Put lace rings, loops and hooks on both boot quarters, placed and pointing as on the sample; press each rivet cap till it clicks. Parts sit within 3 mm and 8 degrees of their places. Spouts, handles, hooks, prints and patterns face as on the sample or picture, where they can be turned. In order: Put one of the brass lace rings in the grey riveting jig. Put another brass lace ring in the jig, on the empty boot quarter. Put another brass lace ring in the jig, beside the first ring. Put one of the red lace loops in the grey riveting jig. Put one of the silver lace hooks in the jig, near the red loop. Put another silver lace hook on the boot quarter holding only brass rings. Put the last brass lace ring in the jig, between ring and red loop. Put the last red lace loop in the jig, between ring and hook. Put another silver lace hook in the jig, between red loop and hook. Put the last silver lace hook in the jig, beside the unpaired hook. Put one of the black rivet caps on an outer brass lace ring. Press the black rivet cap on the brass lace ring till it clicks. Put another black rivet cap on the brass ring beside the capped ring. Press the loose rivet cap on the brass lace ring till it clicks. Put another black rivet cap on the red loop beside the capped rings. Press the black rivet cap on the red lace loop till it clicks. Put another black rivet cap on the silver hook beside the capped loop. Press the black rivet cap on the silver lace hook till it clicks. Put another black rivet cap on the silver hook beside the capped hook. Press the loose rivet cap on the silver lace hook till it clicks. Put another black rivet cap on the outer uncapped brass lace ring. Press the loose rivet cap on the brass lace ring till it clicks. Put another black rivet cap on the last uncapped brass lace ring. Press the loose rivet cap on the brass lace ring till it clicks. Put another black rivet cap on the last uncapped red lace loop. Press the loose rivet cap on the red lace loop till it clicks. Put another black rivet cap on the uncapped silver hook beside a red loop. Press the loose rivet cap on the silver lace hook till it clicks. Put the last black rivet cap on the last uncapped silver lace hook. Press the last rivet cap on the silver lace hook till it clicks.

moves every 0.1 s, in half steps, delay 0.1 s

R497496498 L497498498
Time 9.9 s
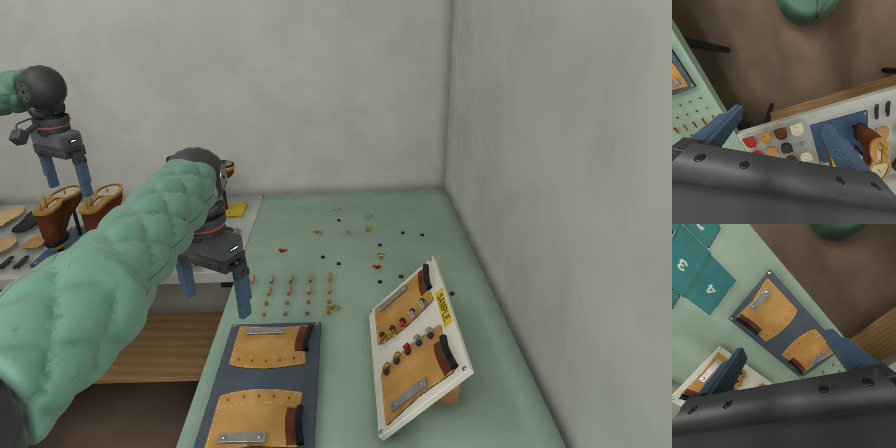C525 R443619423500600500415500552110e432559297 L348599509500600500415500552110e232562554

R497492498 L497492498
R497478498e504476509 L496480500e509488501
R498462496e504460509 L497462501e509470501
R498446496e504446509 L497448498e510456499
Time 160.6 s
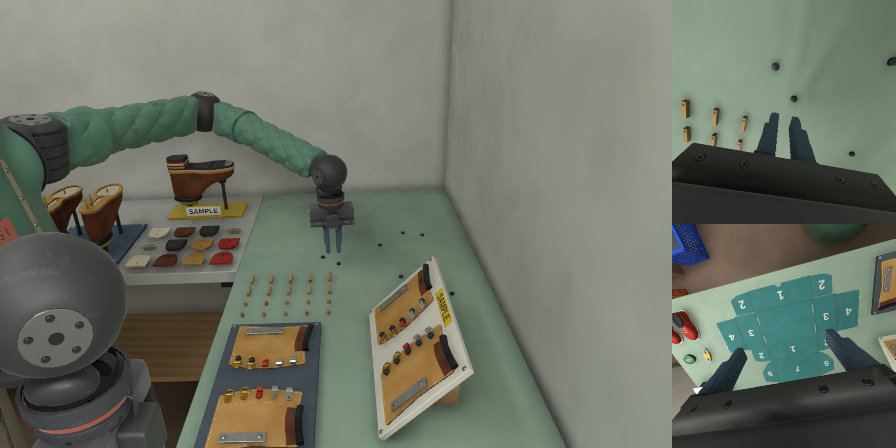C525 R452598313500600500500500600110e338539257 L487664551500600500600500509017e392586630

L504524517
L501518506
L497510501
L498504499
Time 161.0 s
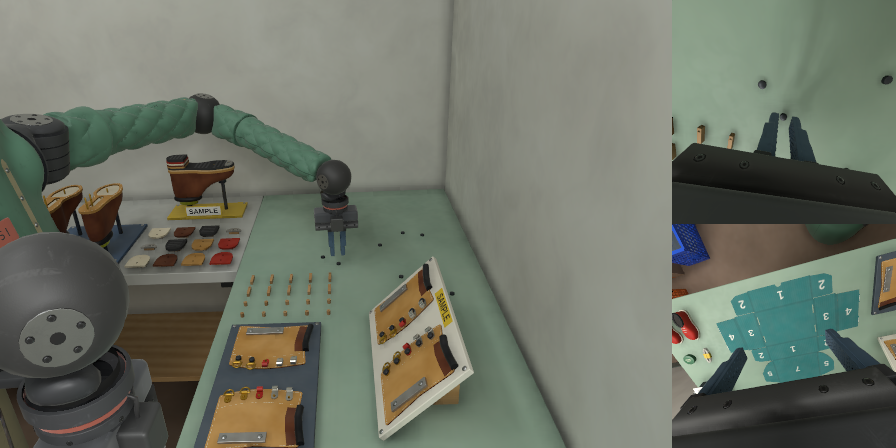C525 R452598313500600500500500600110e338539257 L489670556500600500600500509017e391588631

hold
hold
hold
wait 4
L498506499
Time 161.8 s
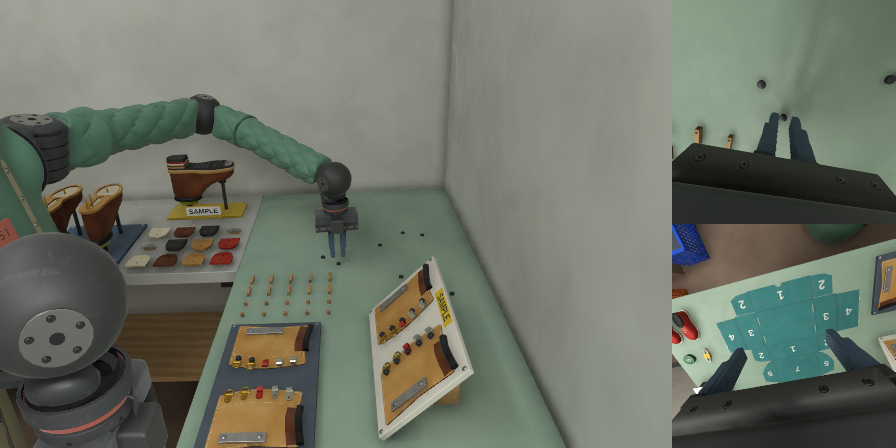C525 R452598313500600500500500600110e338539257 L489671556500600500600500509017e391588631

L499514497
L498518499
L500516500
L499514502
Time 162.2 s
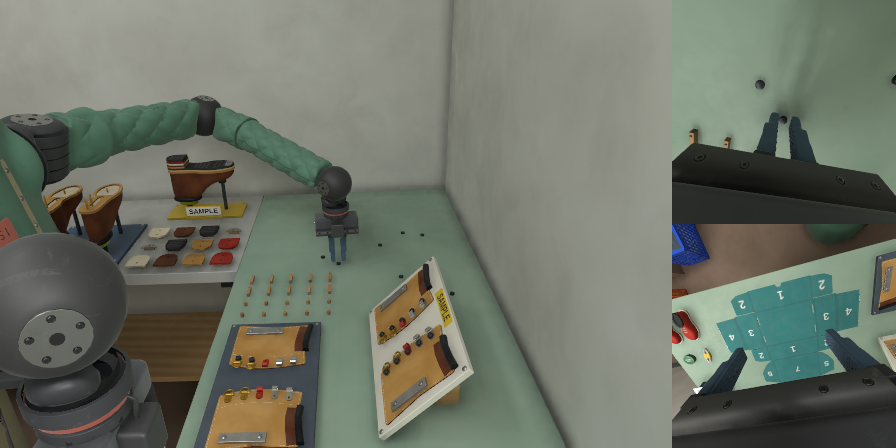C525 R452598313500600500500500600110e338539257 L489674555500600500600500509017e392589630

L497510501
hold
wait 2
L499498502500500500484
hold
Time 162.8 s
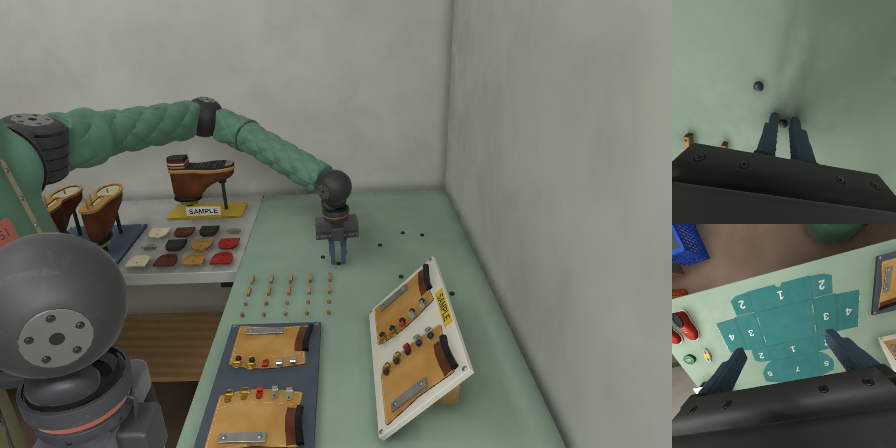C525 R452598313500600500500500600110e338539257 L489676555500600500600500509017e392590630

hold
hold
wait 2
L498490499
L498476499
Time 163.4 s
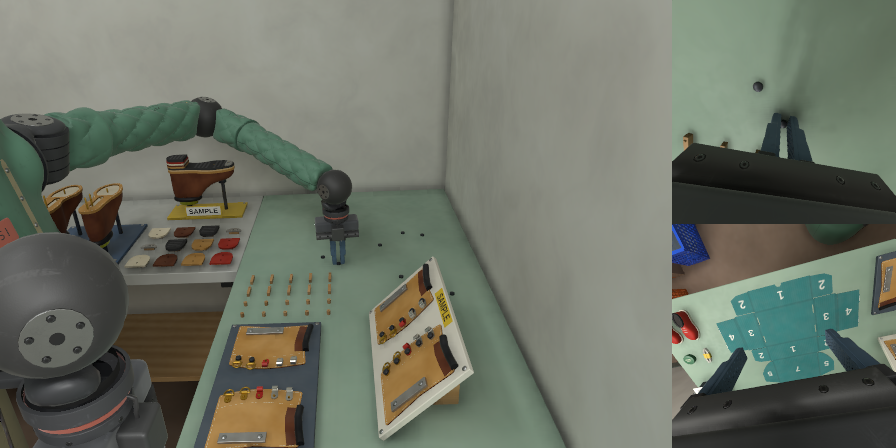C525 R452598313500600500500500600110e338539257 L490676555500600500600500509011e392590630

L495460492e508486498
L491448477e511480498
L482444453
L473452426
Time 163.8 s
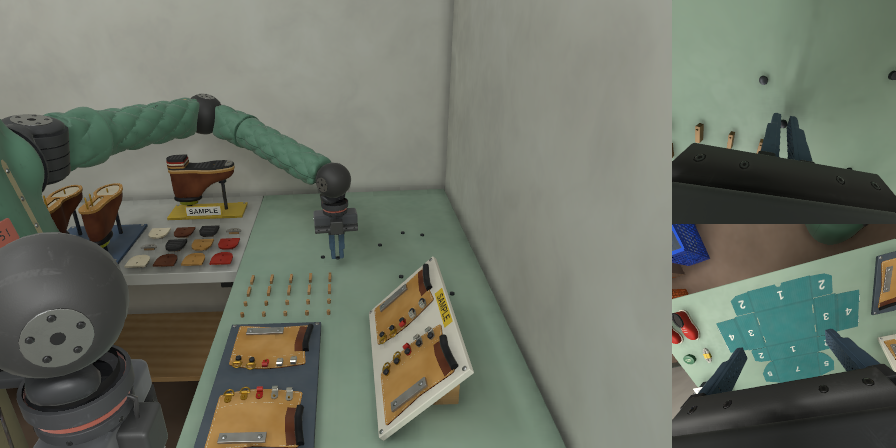C525 R452598313500600500500500600110e338539257 L489669553500600500600500509011e392587630

L465468405
L462484388
L458494379e563512464
L455498380e570510457
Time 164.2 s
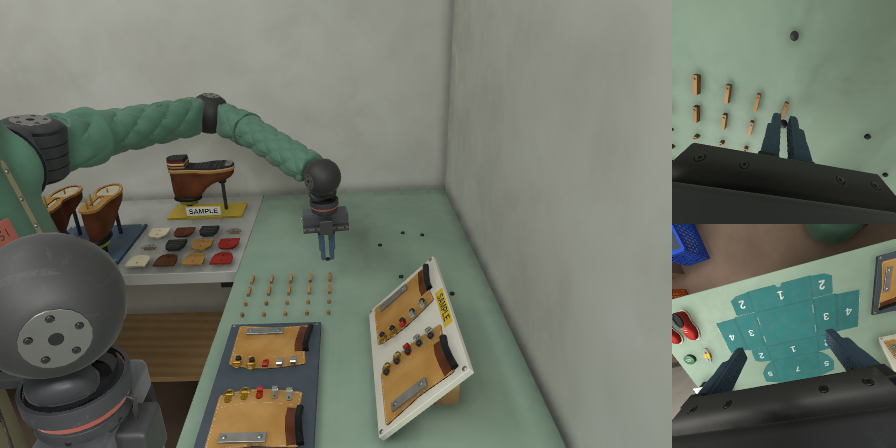C525 R452598313500600500500500600110e338539257 L482662534500600500600500509011e398587627

L455498380
L455498380
L456496378
L458498379e582518434
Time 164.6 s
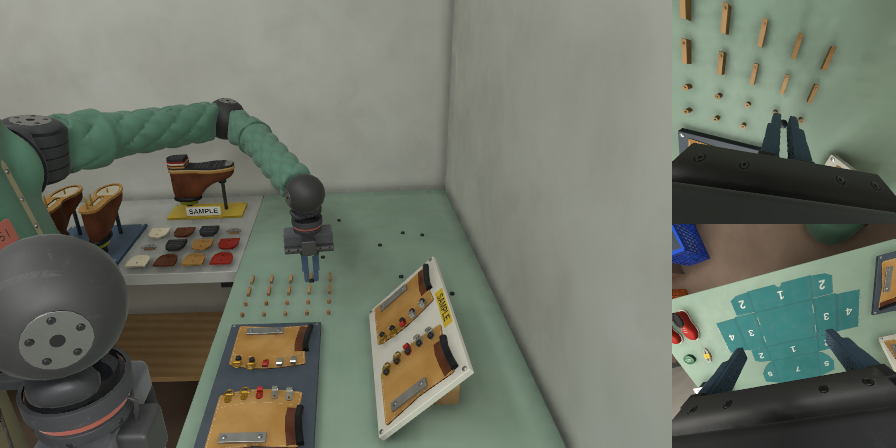C525 R452599313500600500500500600110e338539257 L473662509500600501600500509011e412590618

L457498381
L456498378
L458498383
L461498390
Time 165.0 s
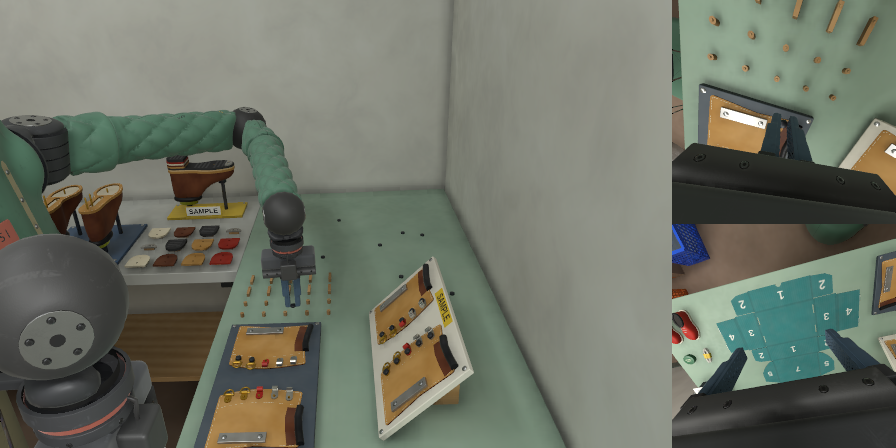C525 R452599313500600500500500600110e338539257 L464662483500600501600500509011e428594603

L463498401e566518414
L468498416e555512424
L473498431
L478500446
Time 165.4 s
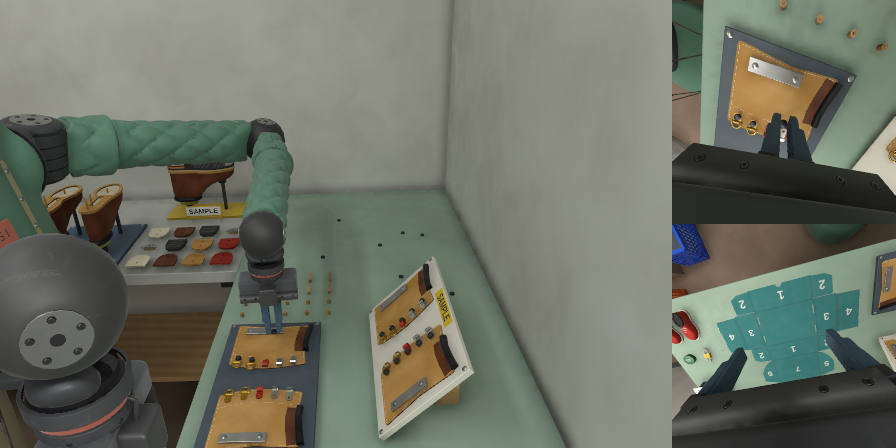C525 R452598313500600500500500600110e338539257 L457662462500600501600500509011e441597587

L486504465
L492508486
L497510498
L498508503
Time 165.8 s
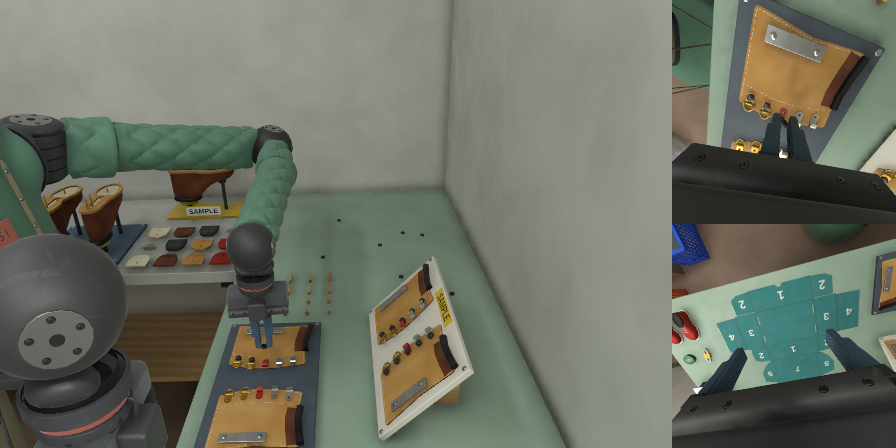C525 R452599313500600500500500600110e338539257 L454663454500600500600500509011e446600579

hold
hold
hold
hold
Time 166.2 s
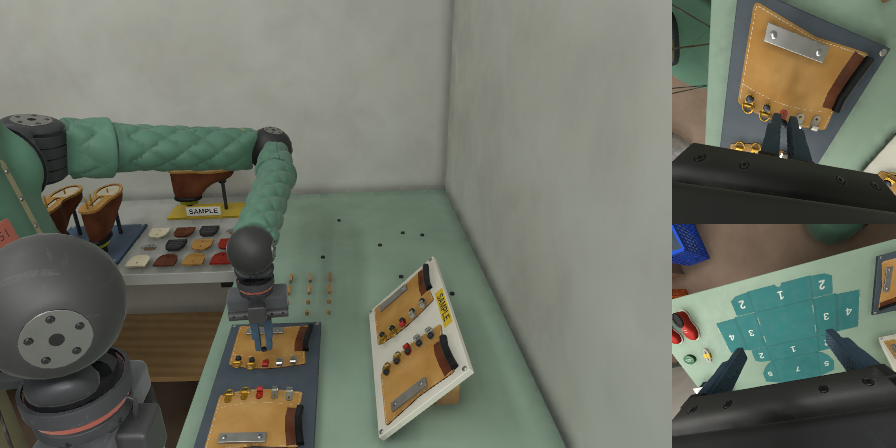C525 R452599313500600500500500600110e338539257 L454665454500600500600500509011e446601579

L499498502
hold
L500498504
hold
hold
L497498501
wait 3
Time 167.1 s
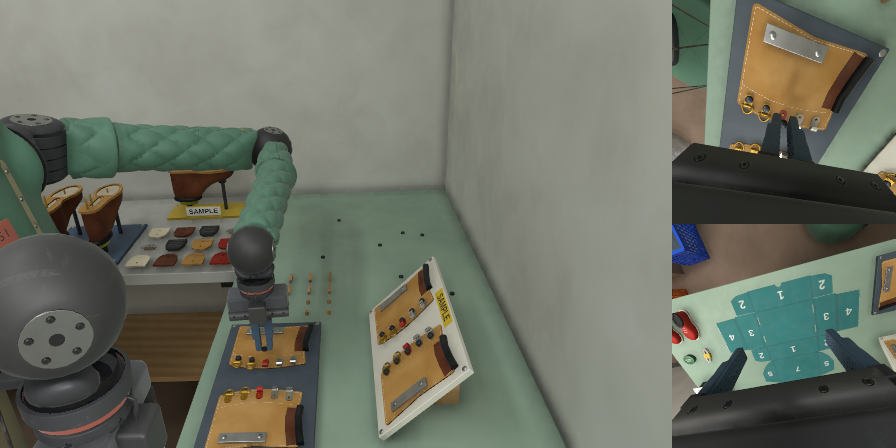C525 R452599313500600500500500600110e338539257 L454665454500600500600500509011e446601579

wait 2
L499506502
L498516503
L498522503500498500500
L498520503
L497516501
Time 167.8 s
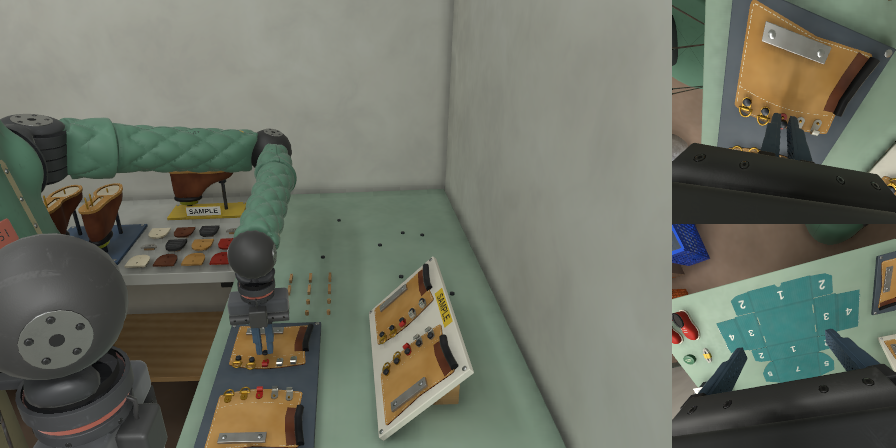C525 R452599313500600500500500600110e338539257 L454668454500600500600500509011e445602579

L497510501
L497506501
L499504502
L499502502
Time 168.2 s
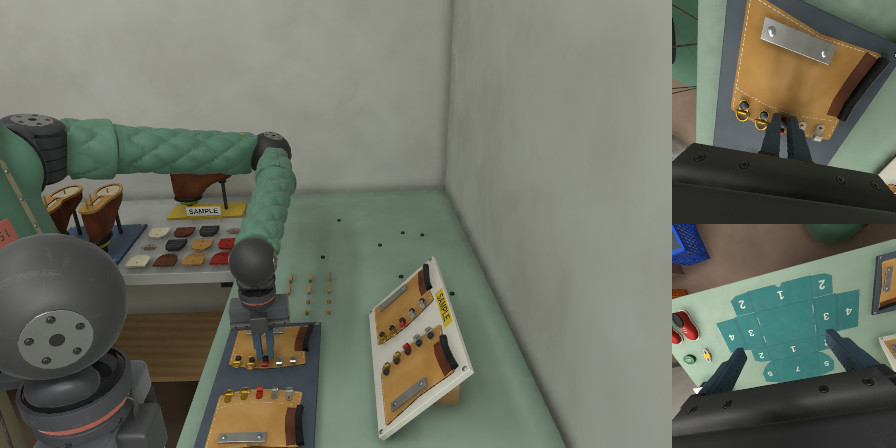C525 R452599313500600500500500600110e338539257 L454671454500600500600500510011e445604579

hold
hold
L499498502500500500510
L499498502500500500506
hold
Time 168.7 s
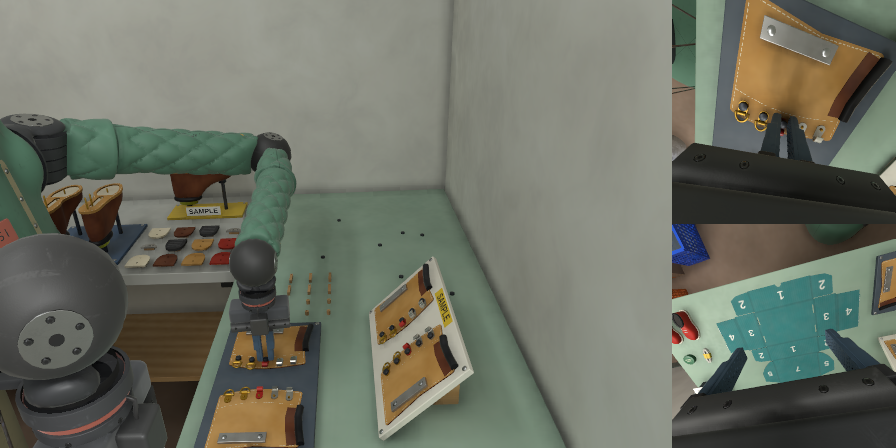C525 R452599313500600500500500600110e338539257 L454671454500600500600500510012e445605579

hold
L497494501
L497488501
L503484502
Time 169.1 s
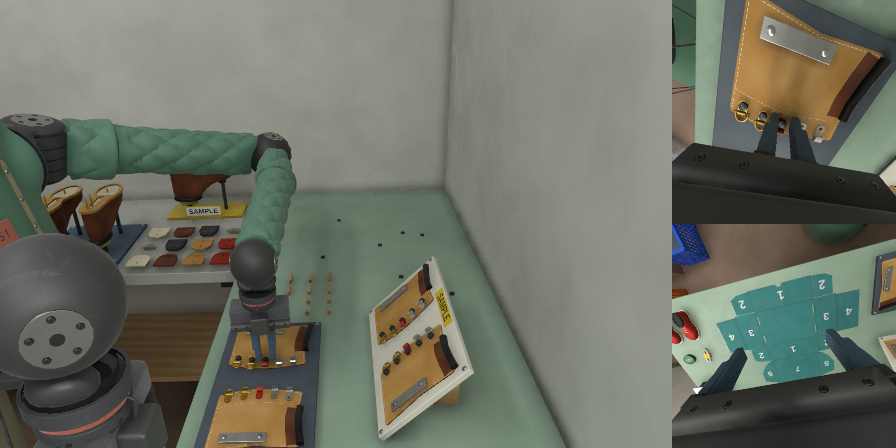C525 R452599313500600500500500600110e338539257 L454671454500600500600500510017e445604579

L514488504
L516496505
L511502505
L505506503
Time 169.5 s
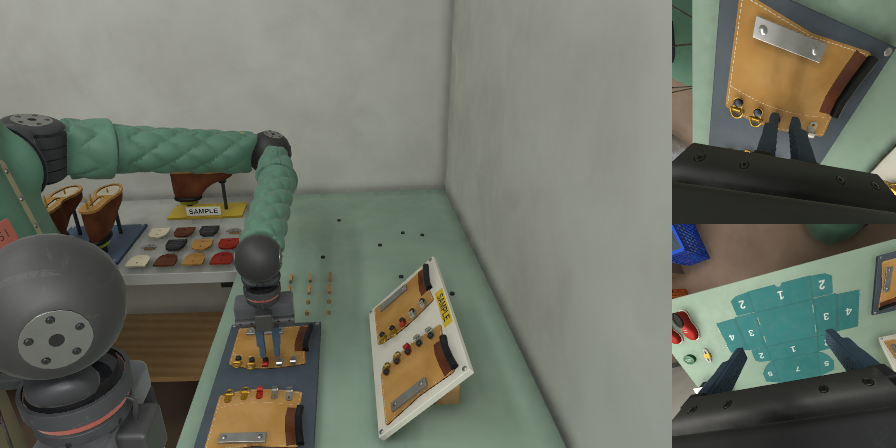C525 R452599313500600500500500600110e338539257 L456670454500600500600500510017e445603579

L500508500
L497512501e504502493
L497518501
L499522502
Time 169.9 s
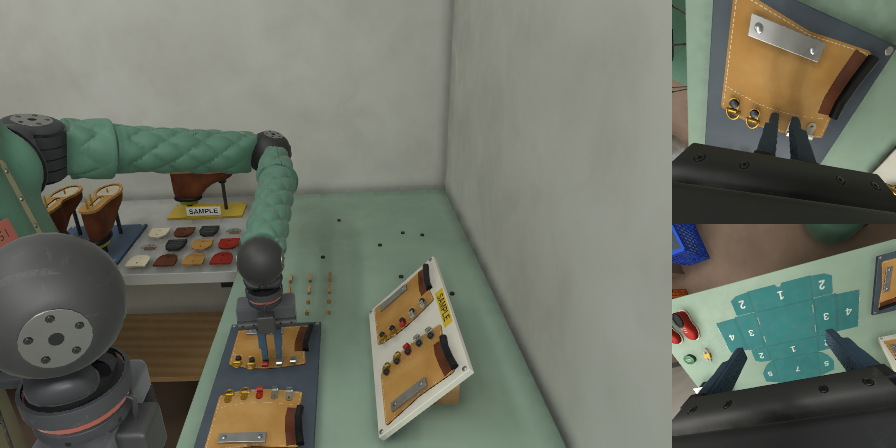C525 R452598313500600500500500600110e338539257 L457671455500600500600500510016e445603579

L497528501
L497530501
L497532501
hold
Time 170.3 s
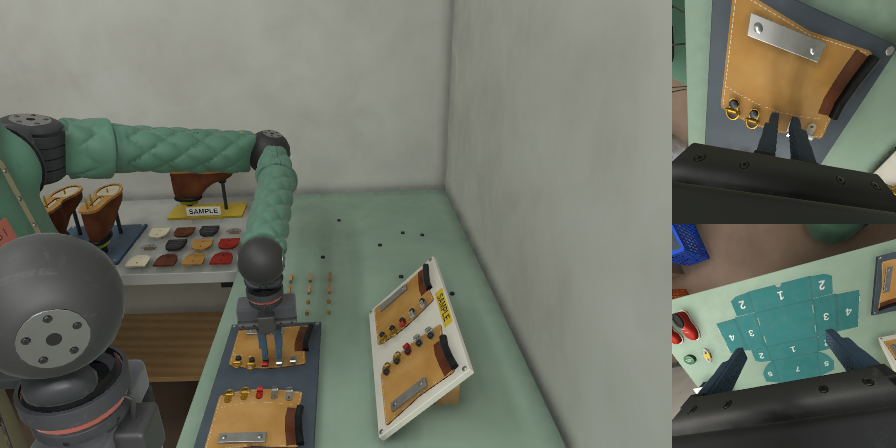C525 R452599313500600500500500600110e339539257 L457671455499600500600501509017e445603579

hold
hold
L497514501
L497498501
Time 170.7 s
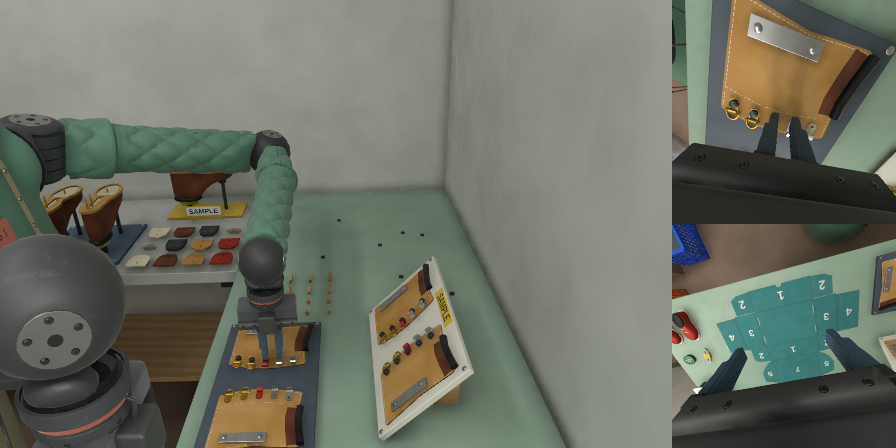C525 R452599313500600500500500600110e339539257 L457671455499600500600501509017e445603579

L497484501
L500468504
L512458519
L529460540
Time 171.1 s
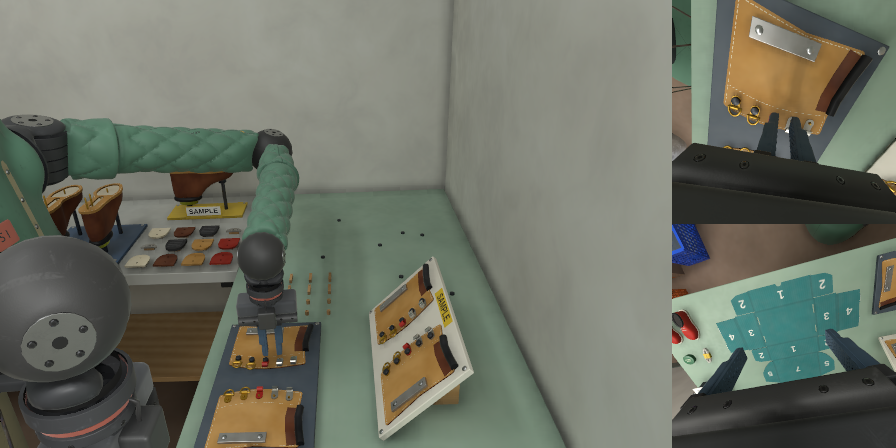C525 R452599313500600500500500600110e338539257 L458667455499600500600501509017e445602579

L550470563
L566482579500498500500
L575492590500496500500e464478553
L583496597e464480550
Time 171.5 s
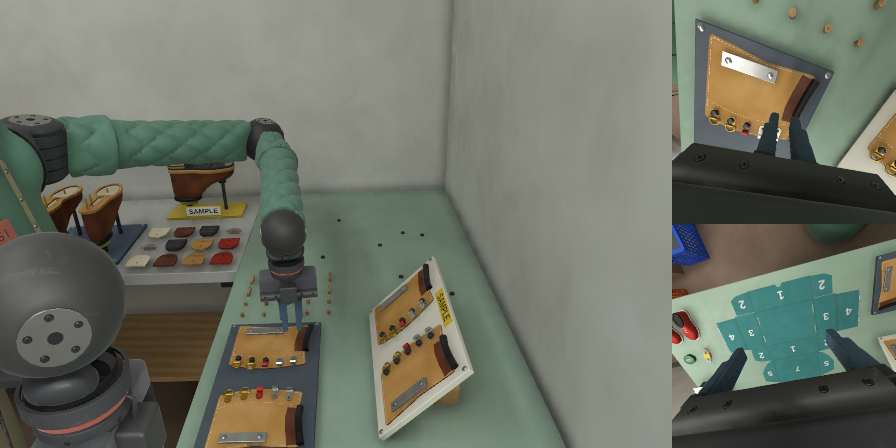C525 R452598313500600500500500600110e338539257 L469662468500600500599500510017e440597589

L583496597501496498500e465486544
L583498600e467488541
L583498600498498499500e472486532
L583498600498498499500e477490526
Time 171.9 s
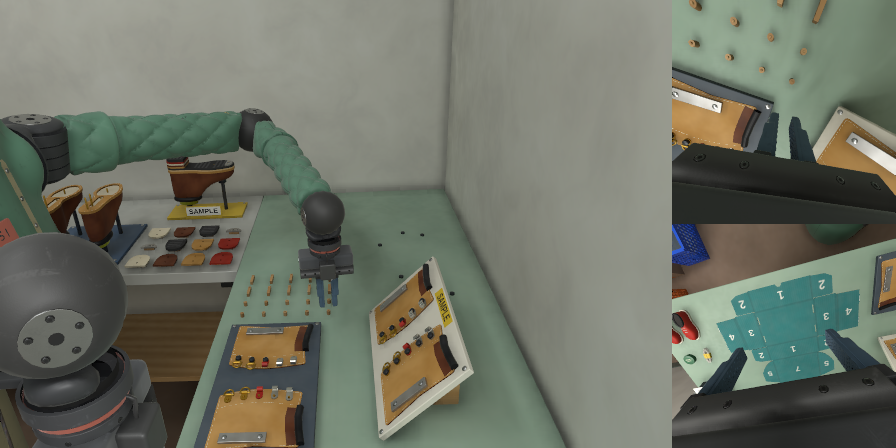C525 R452599313500600500500500600110e338539257 L487662488500600500599500513017e432593599

L583496600501496498500
L583498600501496498500
L583498600
L585498598500498500500
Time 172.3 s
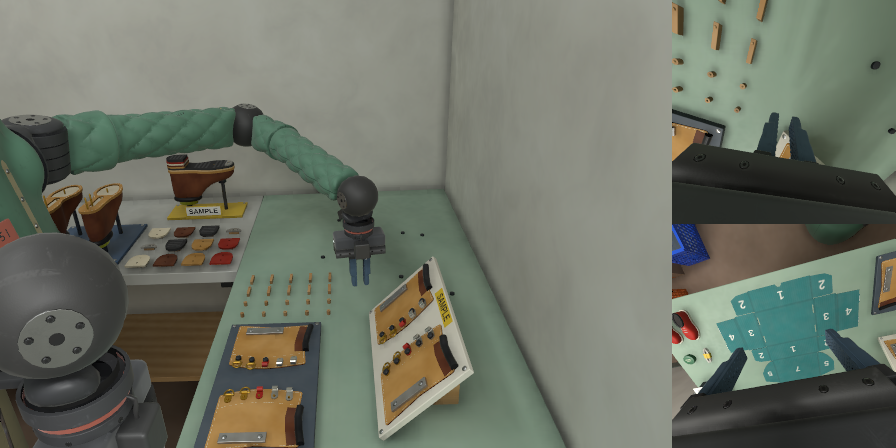C525 R452598313500600500500500600110e338539257 L505662509500600500599500515017e426591606

L579500592501496498500
L575502587e506498494
L562508575501498498500e511496490
L554516565
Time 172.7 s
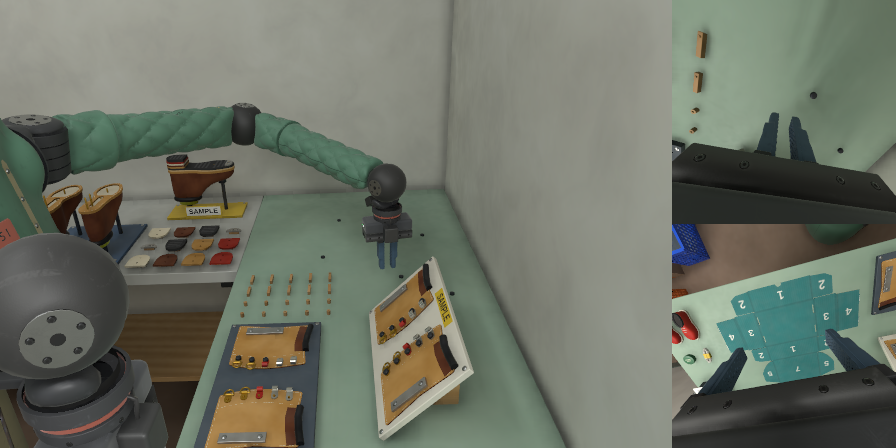C525 R452598313500600500500500600110e338539257 L522663527500600500599500517017e425590607

L536526544
L523528531
L509522515
L501518506
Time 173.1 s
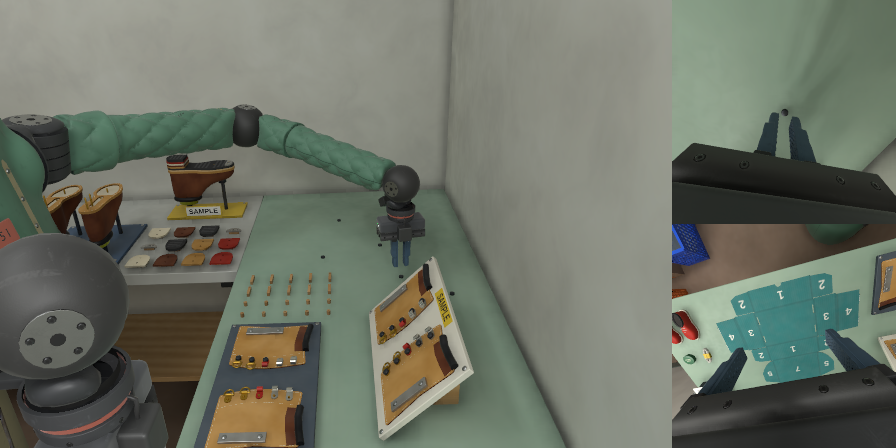C525 R452599313500600500500500600110e338540257 L529668536500600500599500517017e426591606

L497510501
L497506501
hold
hold
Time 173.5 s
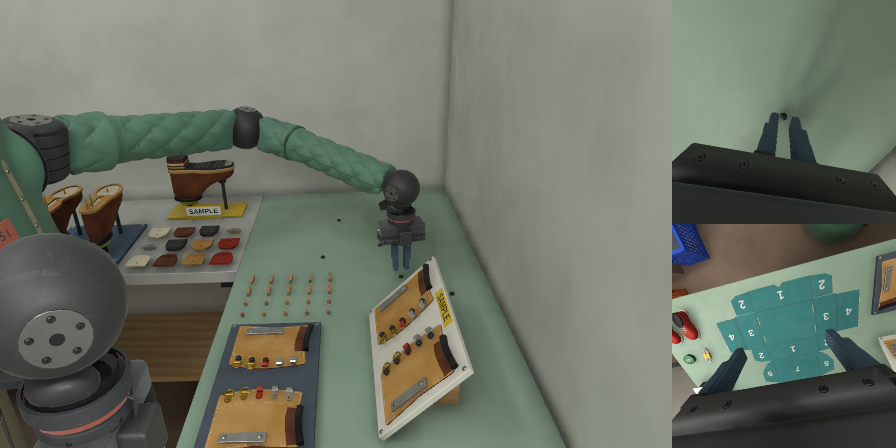C525 R452599313500600500500500600110e338540257 L529670536500600501599500517017e426593606

hold
L498506503500498500500
L498514503
L498518503
L499516502
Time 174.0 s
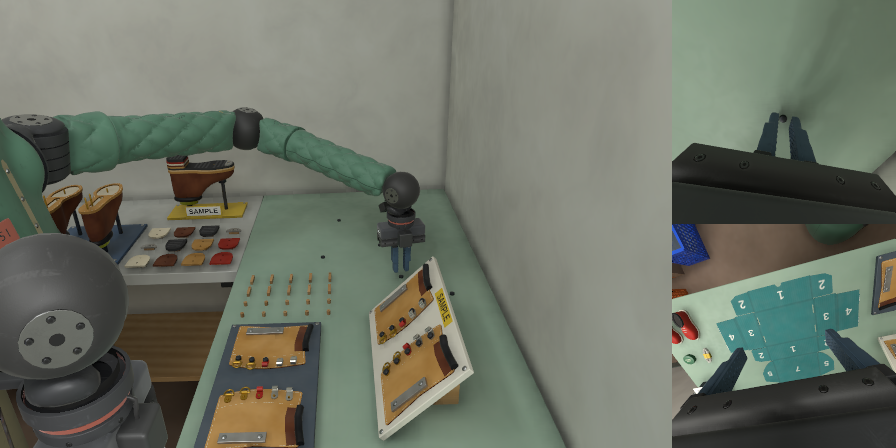C525 R452599313500600500500500600110e338540257 L529672536500600501598500518017e426594606

L499512502
L499508502
L497504501
hold
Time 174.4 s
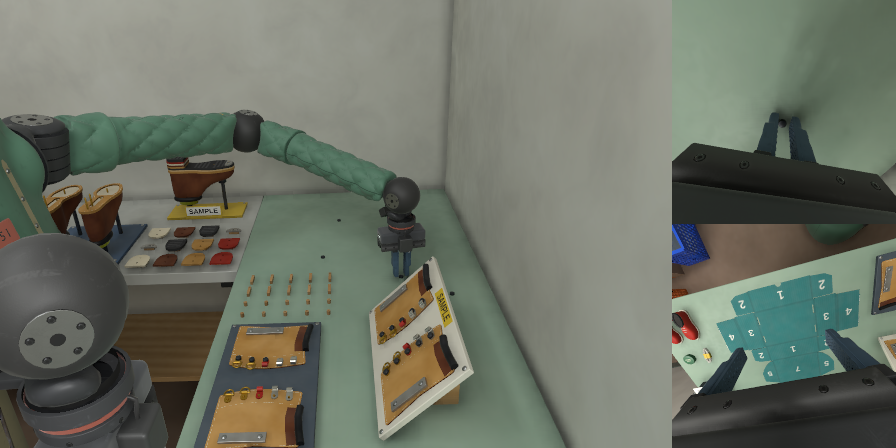C525 R452599313500600500500500600110e338540257 L530675536500600501598500518017e426595605

hold
hold
L499498502498500499484
hold
hold
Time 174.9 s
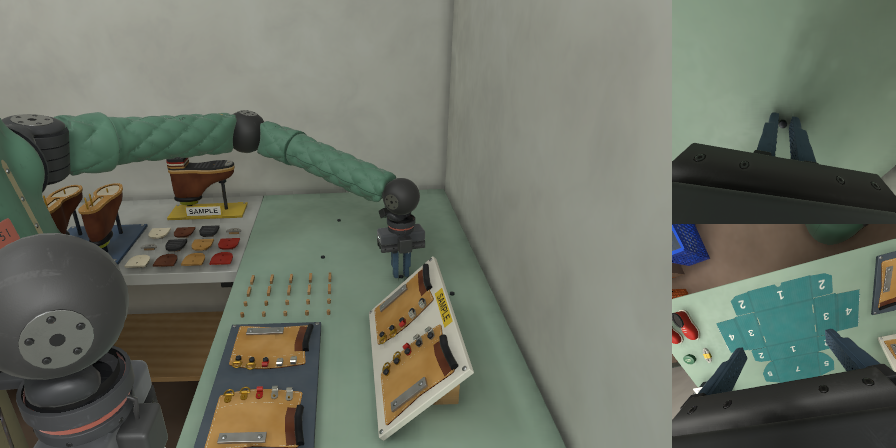C525 R452599313500600500500500600110e338540257 L530676536500600500598500518015e426595605

hold
L496490502
L497476501
L493460496
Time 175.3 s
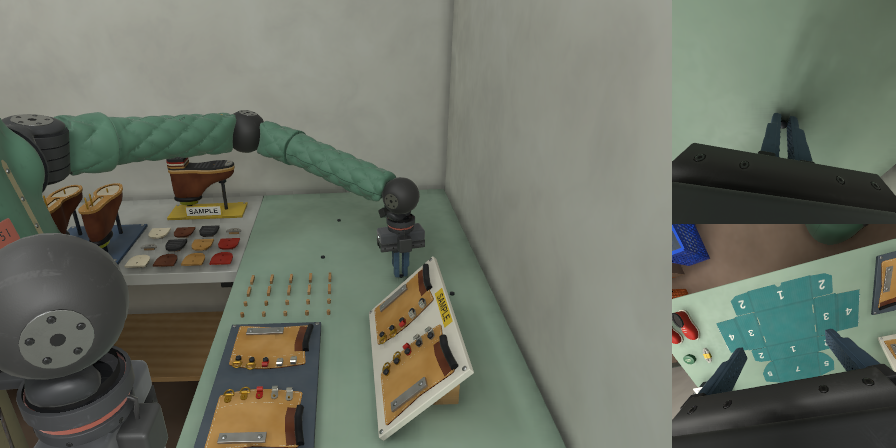C525 R452599313500600500500500600110e338540257 L529675536501600500598499518011e426595605

L482448484e510480495
L466448464
L450450440
L433468422
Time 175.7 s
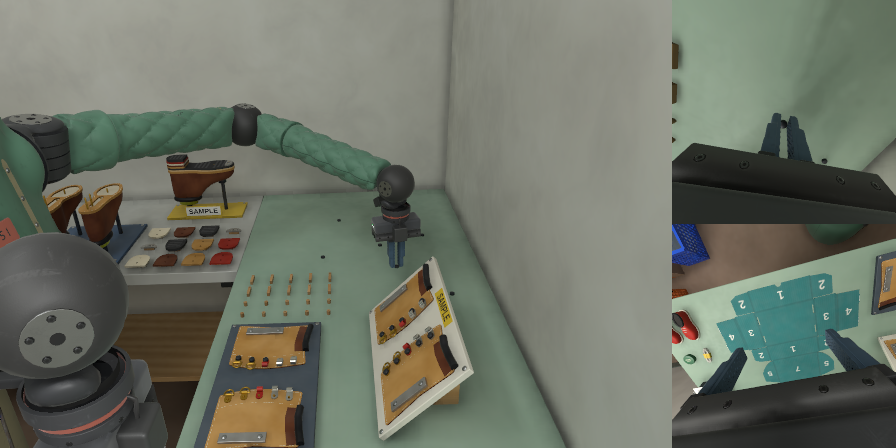C525 R452598313500600500500500600110e338539257 L525665530501600500598499518011e425591607

L425482413
L419494404e518504483
L417498403499500502500e524502477
L417498403
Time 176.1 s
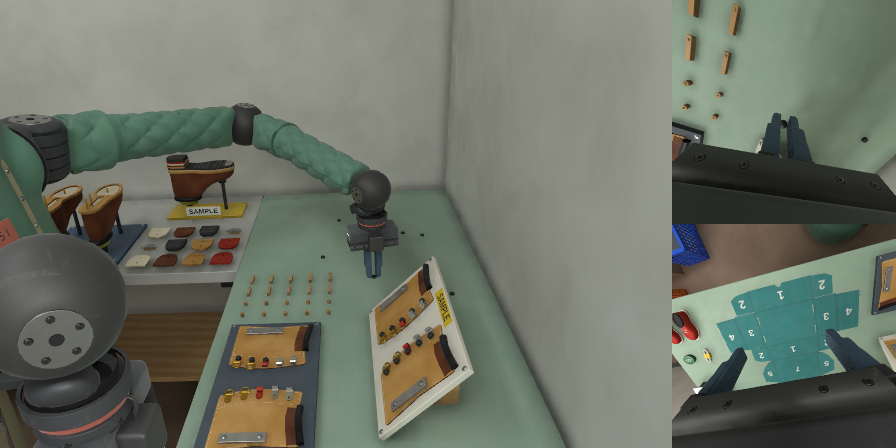C525 R452599313500600500500500600110e338539257 L509662512501600501598499518011e425590607

L415498402
L416498404
L418498405
L417498403e539512456
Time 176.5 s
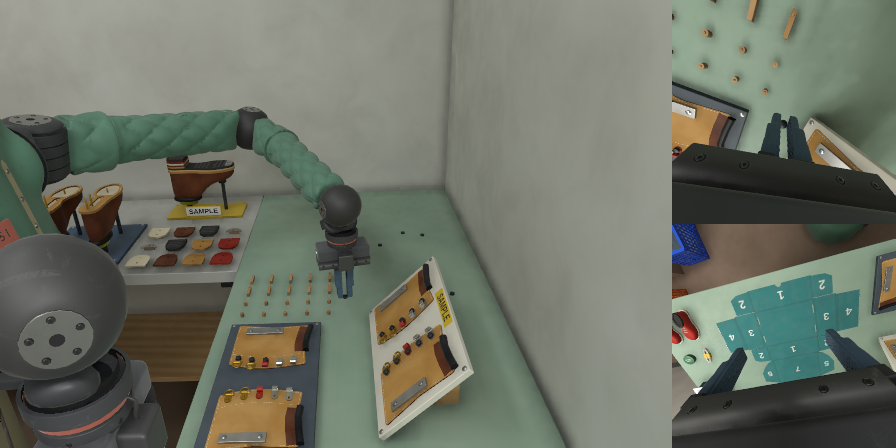C525 R452599313500600500500500600110e338539257 L492662492501600500598499518011e430592602

L417498400
L419498407
L422498410
L431498421
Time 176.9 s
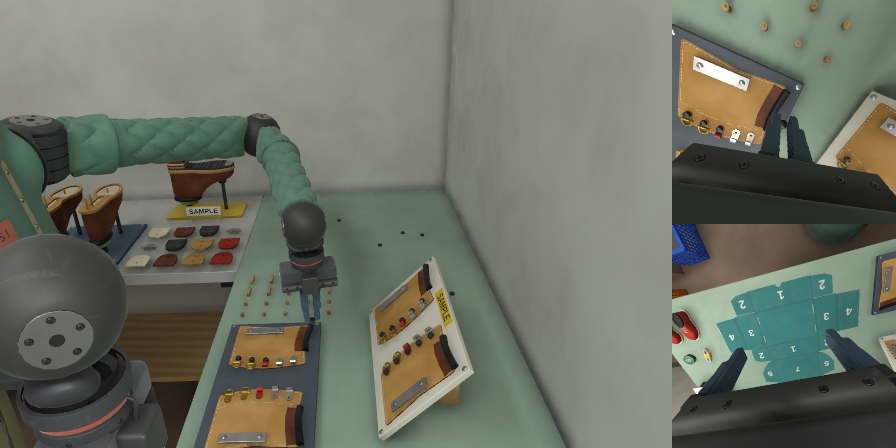C525 R452599313500600500500500600110e338539257 L475662471501600500598499518011e437595593

L438498430
L450500445
L461500457e525508461
L475504472
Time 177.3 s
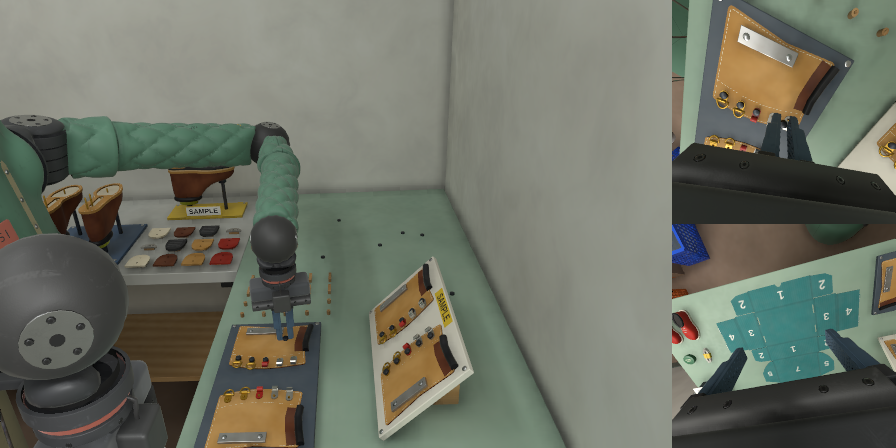C525 R452599313500600500500500600110e338539257 L463662457500600500598500518011e444598583

L487508487
L496512500
L498508503
hold
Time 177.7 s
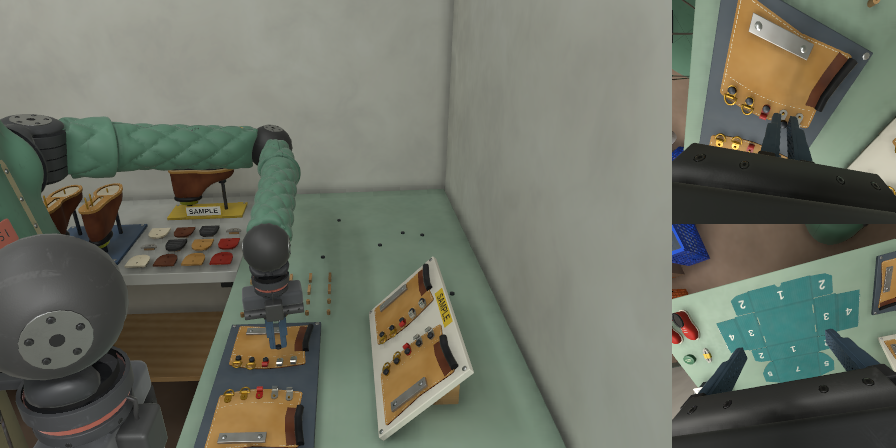C525 R452599313500600500500500600110e338539257 L461664455500600500598500518011e446599580

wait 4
L499498502
hold
hold
L497506501
L497516501
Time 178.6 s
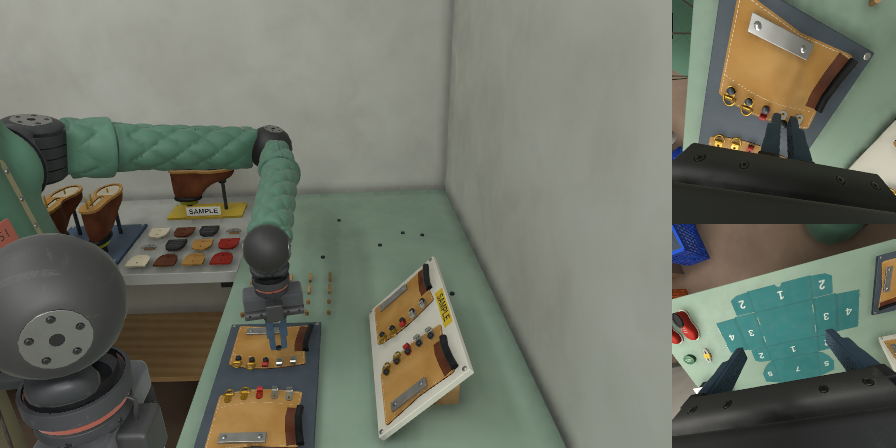C525 R452599313500600500500500600110e338539257 L461665455500600500598500518011e446600580

L498522503500502500500
L498520503
L499514502
L499510502
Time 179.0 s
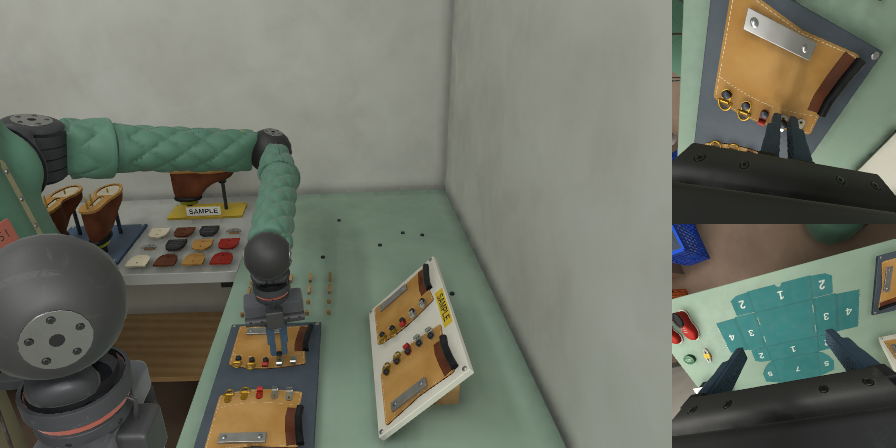C525 R452599313500600500500500600110e338539257 L461669455500600500599500517011e445602579

L499506502
L499506502
hold
hold
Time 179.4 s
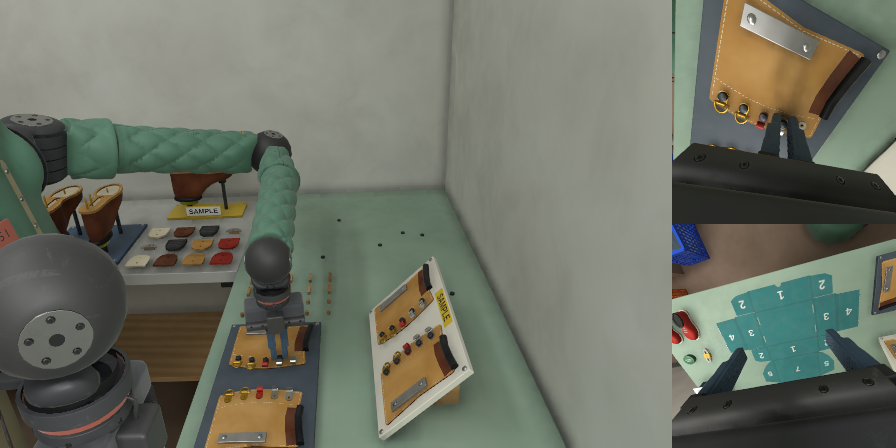C525 R452599313500600500500500600110e338539257 L461671455500600500599500517011e445603579

hold
L499498502500500500510
L499498502500500500505
hold
hold
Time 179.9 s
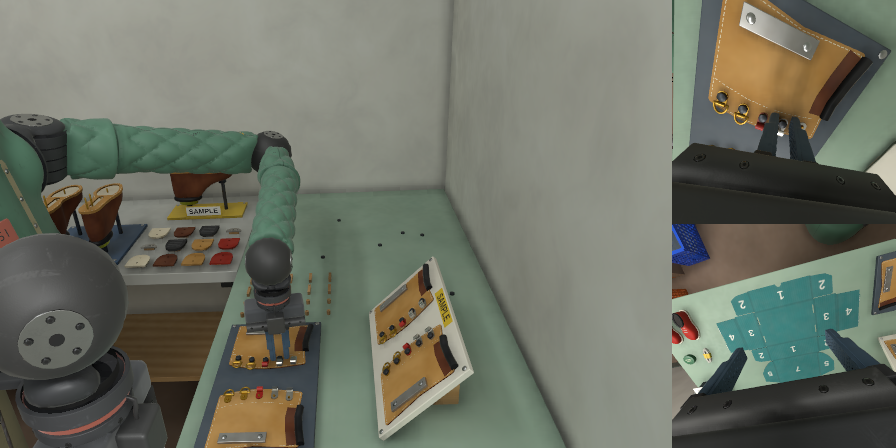C525 R452599313500600500500500600110e338539257 L461671455500600500599500517016e445603579

L496494502
L496488502
L503486502
L514488504
L516494505
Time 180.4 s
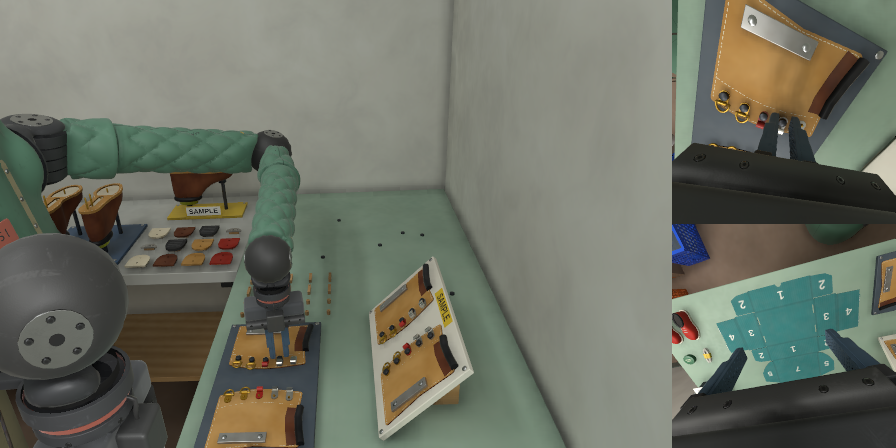C525 R452598313500600500500500600110e338539257 L461670455500600500599500517016e445603579

L511500505
L503506502
L499508502
L497512501
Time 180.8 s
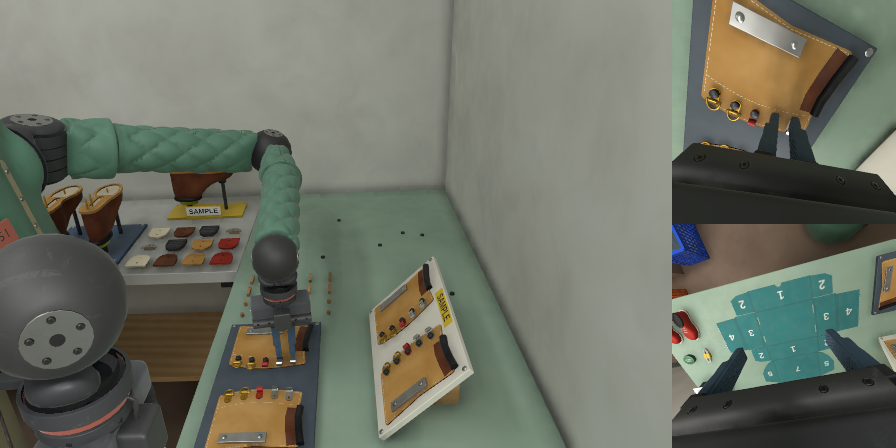C525 R452599313500600500500500600110e338539257 L464670455500600500599500517016e445603579

L499518502
L499524502
L499528502
L499532502
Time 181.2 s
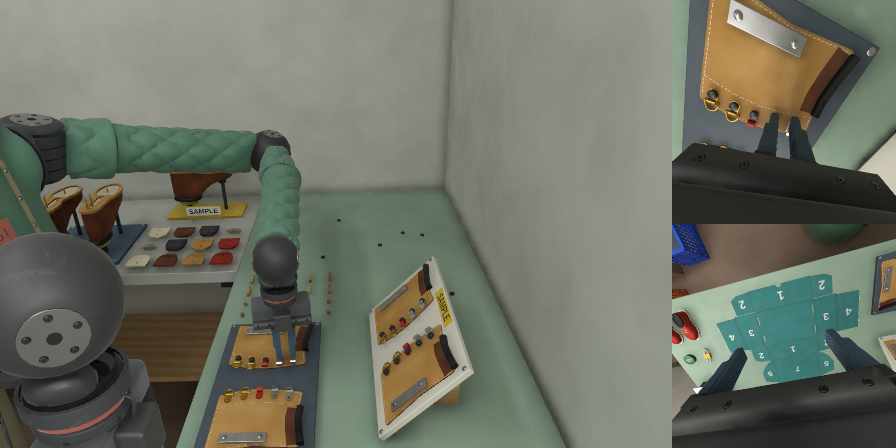C525 R452598313500600500500500600110e339539257 L464671455500600500599500517016e445603579

hold
hold
hold
hold
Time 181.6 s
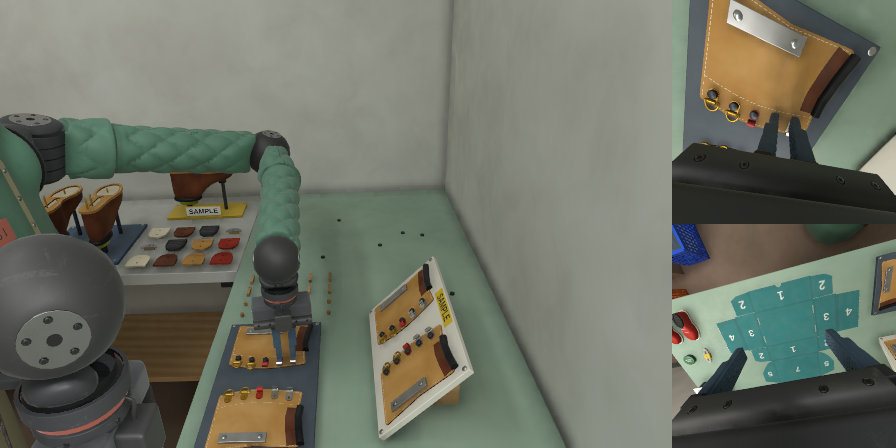C525 R452599313500600500500500600110e339538257 L464671455499600500599501517016e445604579

L496514502e504502493
L496498502e506492494
L499482502
L498468506
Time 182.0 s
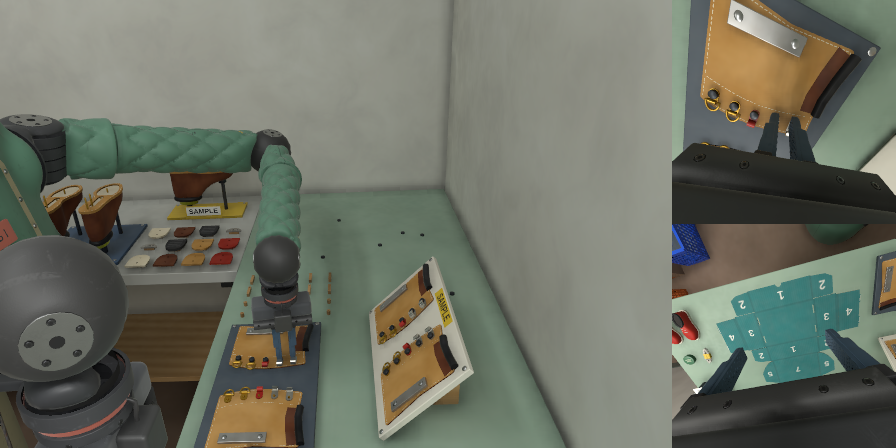C525 R452599313500600500500500600110e339539257 L464671455499600500599501517016e445603579

L499458528
L501460555499502497500
L508470585500504500500
L512482609500504500500
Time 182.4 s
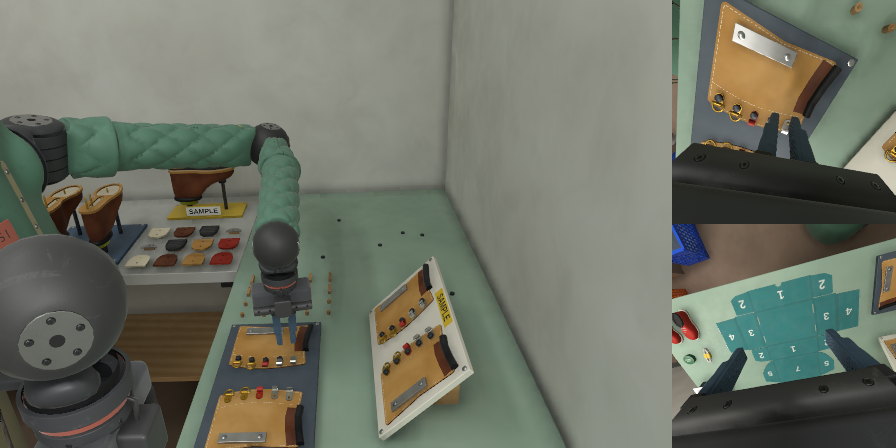C525 R452598313500600500500500600110e338539257 L464664460500600500599500516016e443598585

L515492626500506500500e428474592
L515496633500506500500
L517498638500506500500
L515498637500506500500
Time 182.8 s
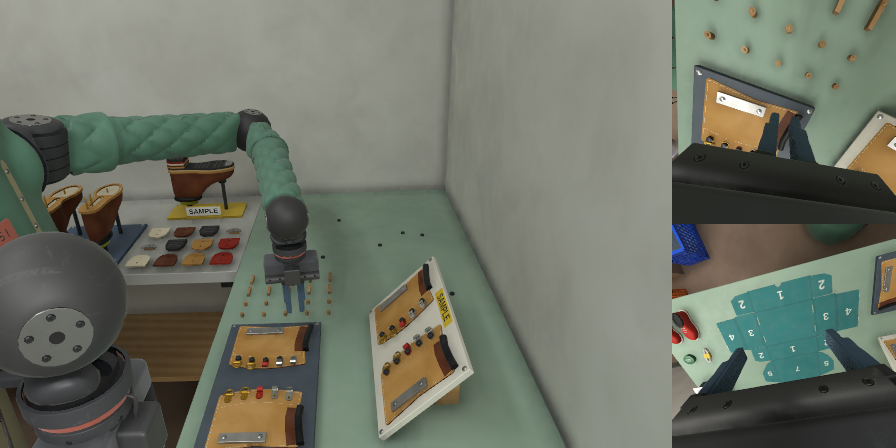C525 R452598313500600500500500600110e338539257 L468662485500600500599500512016e428593604

L515498637500506500500e412478572
L516498636501506498500
L516498636501506498500
L516500640502506501500
